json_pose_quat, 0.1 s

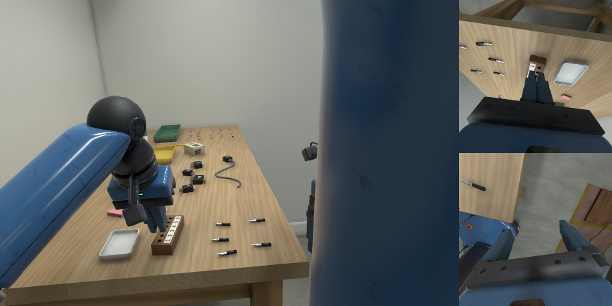R 479 -331 42, 11 -3 -99, 51 -85 8, 94. L 503 -6 71, 39 -5 -92, 1 100 -5, 6. Camera 29 -151 343, 96 1 -29, 0 -100 -5
{"right": {"position": [0.479, -0.331, 0.042], "rotation": [0.027, 0.962, 0.268, 0.049], "gripper": 0.094}, "left": {"position": [0.503, -0.006, 0.071], "rotation": [0.201, 0.000, 0.979, -0.024], "gripper": 0.006}}

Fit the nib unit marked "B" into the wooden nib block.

{"left": {"position": [0.501, 0.000, 0.059], "rotation": [0.220, 0.024, 0.975, -0.007], "gripper": 0.007}}
